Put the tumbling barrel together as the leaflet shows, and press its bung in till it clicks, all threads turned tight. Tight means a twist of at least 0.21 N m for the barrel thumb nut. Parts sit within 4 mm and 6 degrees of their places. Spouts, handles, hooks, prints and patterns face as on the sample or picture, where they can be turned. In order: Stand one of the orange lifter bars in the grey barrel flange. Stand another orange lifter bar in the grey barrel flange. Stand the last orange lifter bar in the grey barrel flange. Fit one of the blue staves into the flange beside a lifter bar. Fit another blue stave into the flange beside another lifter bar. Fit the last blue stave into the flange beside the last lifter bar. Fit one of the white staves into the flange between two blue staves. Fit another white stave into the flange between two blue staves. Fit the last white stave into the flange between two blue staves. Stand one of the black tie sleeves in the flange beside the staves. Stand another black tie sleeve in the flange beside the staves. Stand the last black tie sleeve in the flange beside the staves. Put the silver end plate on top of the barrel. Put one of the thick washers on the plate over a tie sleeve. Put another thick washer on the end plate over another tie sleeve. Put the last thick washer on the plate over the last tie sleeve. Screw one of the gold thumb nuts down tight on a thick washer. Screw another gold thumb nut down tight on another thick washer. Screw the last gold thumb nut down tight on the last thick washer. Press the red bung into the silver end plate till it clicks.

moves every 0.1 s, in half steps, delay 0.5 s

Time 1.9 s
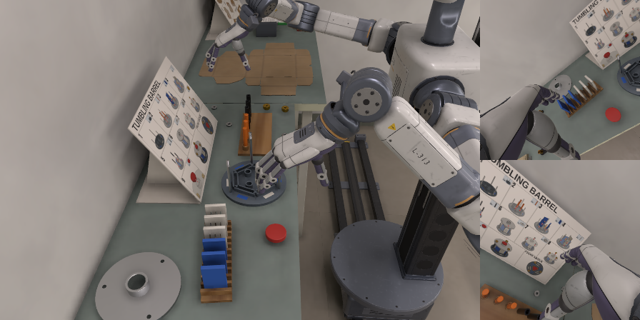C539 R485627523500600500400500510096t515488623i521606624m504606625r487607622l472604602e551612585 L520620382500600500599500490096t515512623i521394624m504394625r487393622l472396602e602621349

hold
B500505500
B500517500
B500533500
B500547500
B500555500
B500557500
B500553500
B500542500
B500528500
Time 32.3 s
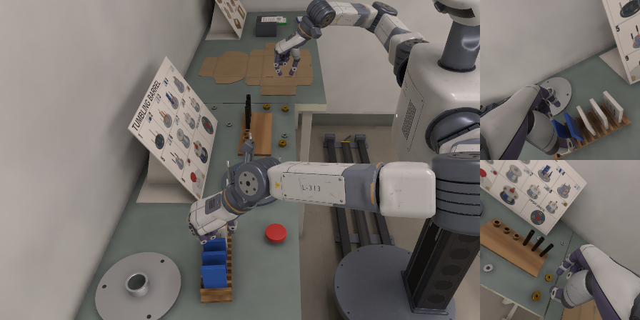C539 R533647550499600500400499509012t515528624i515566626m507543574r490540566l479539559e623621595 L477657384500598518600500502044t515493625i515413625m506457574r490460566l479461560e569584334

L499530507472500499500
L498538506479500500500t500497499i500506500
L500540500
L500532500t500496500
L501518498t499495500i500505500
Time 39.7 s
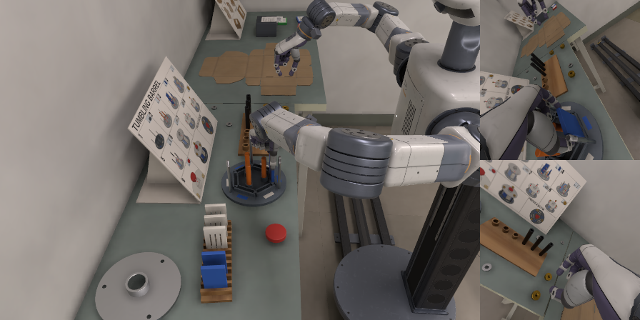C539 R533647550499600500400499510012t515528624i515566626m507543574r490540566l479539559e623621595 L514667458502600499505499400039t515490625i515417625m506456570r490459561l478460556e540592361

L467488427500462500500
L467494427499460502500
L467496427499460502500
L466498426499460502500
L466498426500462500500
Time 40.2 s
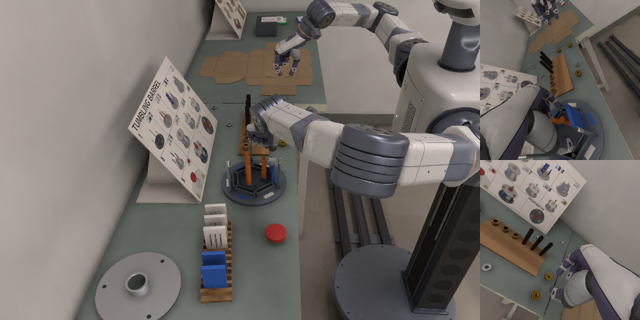C539 R533647551499600500400499510012t515528624i515566626m507543574r490540566l479539559e624621595 L512659452501600500516499401043t515493625i515414625m506457574r490460566l478461559e545588357

L467500427499462502500
L467500427499462502500
L467498427499460502500
L466498426500460500500
L467500427499460502500
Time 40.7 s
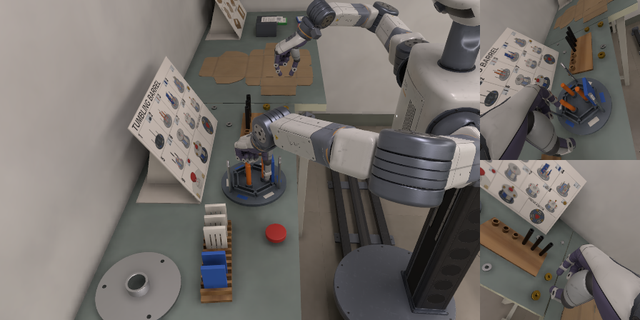C539 R533647550499600500400499510012t515528624i515566626m507543574r490540566l479539559e624621595 L504657434501600500548500412043t515493625i515413625m506457574r490460566l479461560e555583347

L466500426497460500500e522492487
L466500426497460500500e519494490
L466500426500460500500e518494491
L466500429499462502500
L466498429499460502500
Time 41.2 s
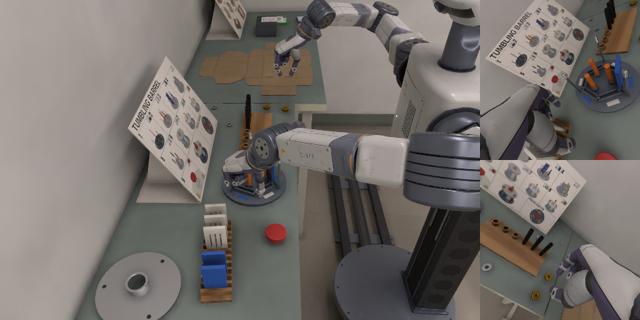C539 R533647550499600500400499510012t515528624i515566626m507543574r490540566l479539559e624621595 L496657416501600501574500433043t515493625i515413625m506457574r490460566l479461560e563580341

L467500427499460502500
L466498426500460500500
L467500427500462500500
L471500436500466500500
L476500451499474502500
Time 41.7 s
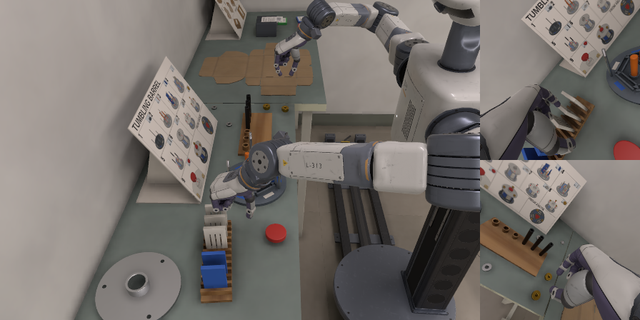C539 R533647550499600500400499510012t515528624i515566626m507543574r490540566l479539559e623621595 L487657398500600500592500461043t515493625i515413625m506457574r490460566l479461560e568578339

L483500467499482502500
L491500479500488500500
L496500489500494500500
hold
hold
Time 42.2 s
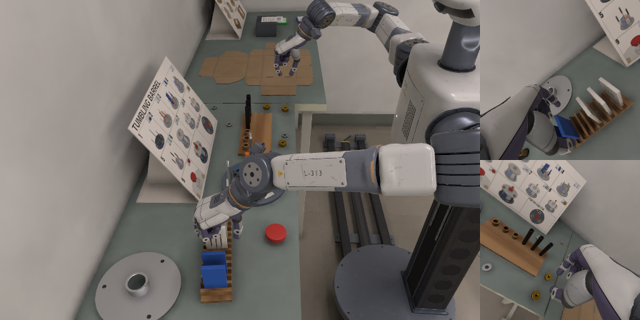C539 R533647550499600500400499510012t515528624i515566626m507543574r490540566l479539559e623621595 L479657380500600501600500493043t515493625i515413625m506457574r490460566l479461560e570577339

hold
L499516502
L497530500
L498540499498500499500
L498538499t500496500i500505500
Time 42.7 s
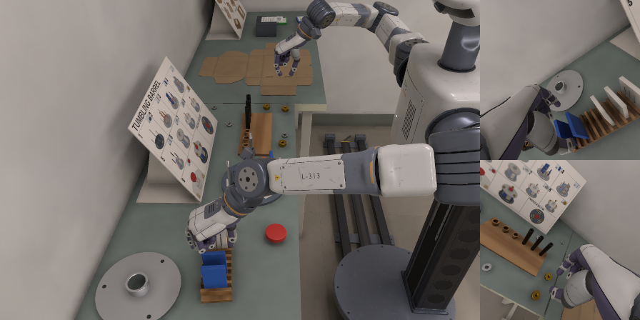C539 R533647550499600500400499510012t515528624i515566626m507543574r490540566l479539559e623621595 L477657375499600500600501502043t515493625i515413625m506457574r490460566l479461560e569577339

L500532500
L500524500t500496500i500505500
L500512500t500496500i500505500
Li500505500
Lt500497500i500505500
Lt500497500i500505500
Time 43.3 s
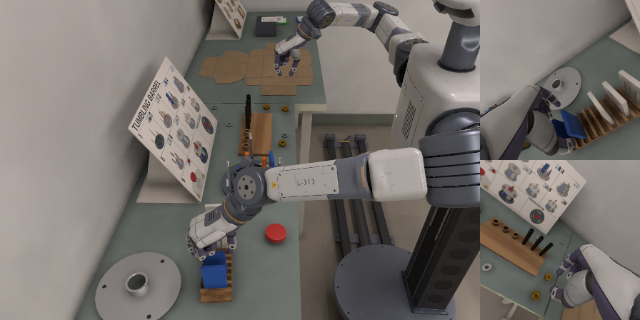C539 R533647550499600500400499510012t515528624i515566626m507543574r490540566l479539559e623621595 L477663375500600500600500502042t515493625i515414625m506457574r490460566l479461560e567578340

Lt499500500i500501500
Lt500494499i500506499m500500499r500500499l500500499
Lt501488499i501511499m500500497r500500497l501500497
Lt501485498i501514498
Lm500500497r500500497
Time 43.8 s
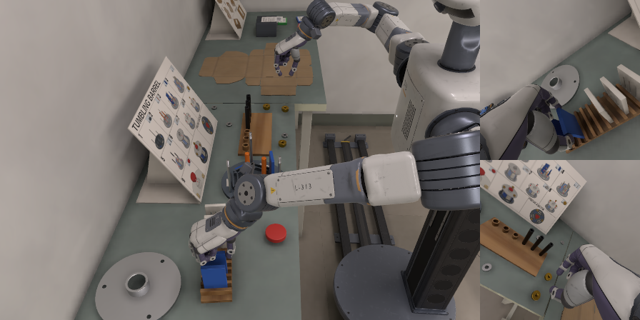C539 R533647550499600500400499510012t515528624i515566626m507543574r490540566l479539559e623621595 L477667375500600500600500502033t515487625i515422625m506457574r490460566l479461560e565579340

L500488500t501484498i502516497m500500497r500500497l501500497
L500468500m500500497r500500497
L502438504m500500497r500500497
L504412511500502500500m500500497r500500497l500500498
L506398526500506500500
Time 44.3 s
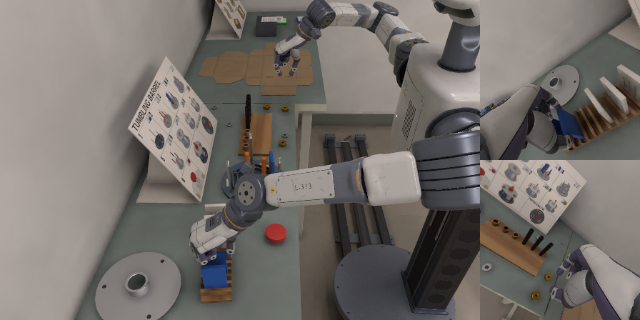C539 R533647550499600500400499510012t515528624i515566626m507543574r490540566l479539559e623621595 L477667375500600500600500502031t515486624i515424625m506457572r490460564l479461557e565579340

L512400547500510500500m500500497r500499497l500500498
L520414572500514500500
L526436593500518500500m500500497l500499499e500478518
L527458607500522500500e486492517
L529480614501524498500m500499498r499499499l500499499e471506515
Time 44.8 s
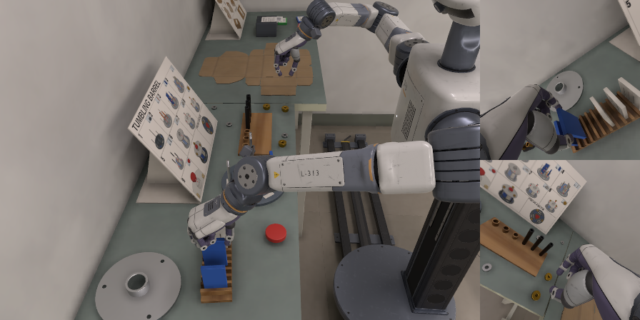C539 R533647550499600500400499510012t515528624i515566626m507543574r490540566l479539559e623621595 L477653377499600500600501501031t515486624i515424625m506456567r491460559l479461554e569576340

L529496617501526498500e463512519
L532506617501524498500e458514522
L532512617500524500500m500499500r500498499l500499499e453516528
L532518617500524500500e446520533
L529532611500524500500e444522539
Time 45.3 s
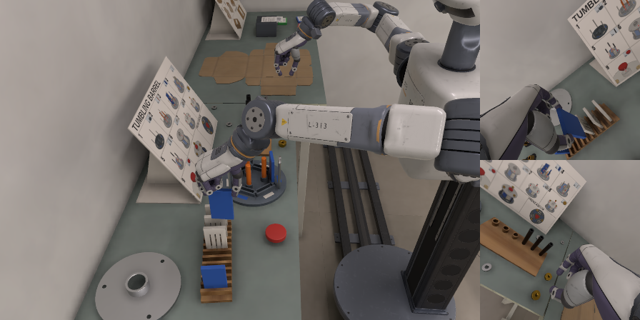C539 R533647550499600500400499510012t515528624i515566626m507543574r490540566l479539559e623620595 L482637397499600499599501487031t515486624i515424625m506456563r491459557l479460552e571570343

L527548604501522498500e446516548
L523566590503518500500e452512554
L520580572502514501500e454518548
L514582546500510500500e457532532
L506574524e463542513
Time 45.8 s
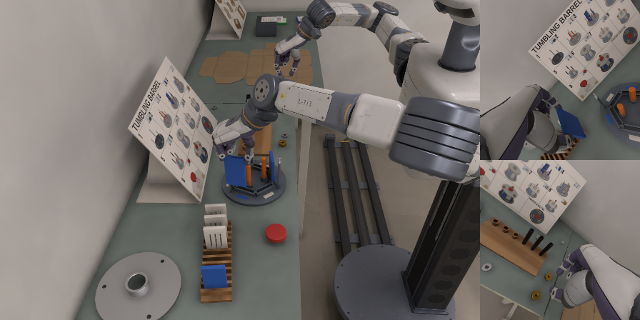C539 R533647550499600500400499510012t515528624i515566626m507543574r490540566l479539559e623620595 L490639426500600499594500467031t515486624i515424625m506455563r490457556l478459551e561574349

L501552508
L502526501
L500506500502502501500
hold
L500500500500500500500
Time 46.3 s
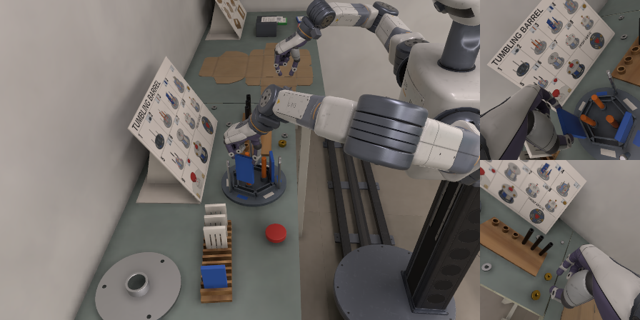C539 R533647551499600500400499510012t515528624i515566626m507543574r490540566l479539559e623620595 L495658444500600499589500455031t515486624i515424625m506455563r490457556l478459551e546581361

hold
hold
L502502501497500503500e496510499
L505504504495498506500e490518499
L505514504495498506500e487522500
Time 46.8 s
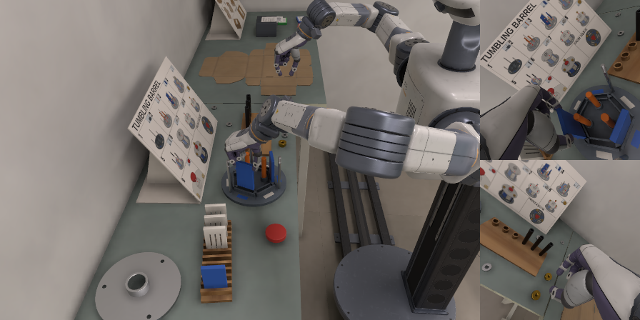C539 R533647550499600500400499510012t515528624i515566626m507543574r490540566l479539559e624620595 L495661445499600500589501454031t515486624i515424625m506455563r490457556l478459551e545583361

L502520501
L500526500
L500522500
L500514500t502484498
hold
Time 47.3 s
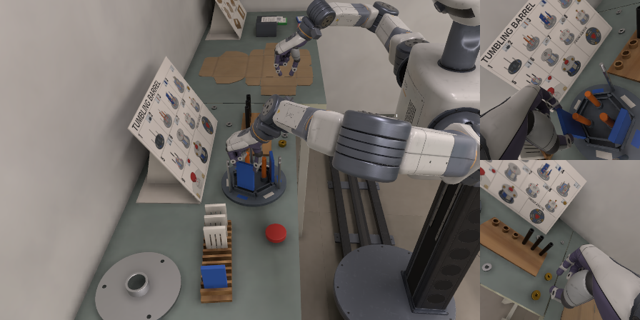C539 R533647550499600500400499510012t515528624i515566626m507543574r490540566l479539559e624620595 L495662445497600497589502455031t515486624i515424625m506455563r490457556l478459551e544585361

hold
hold
Lt501492499i500508499
Lt499500500i500501500
Lt500502500i500498500
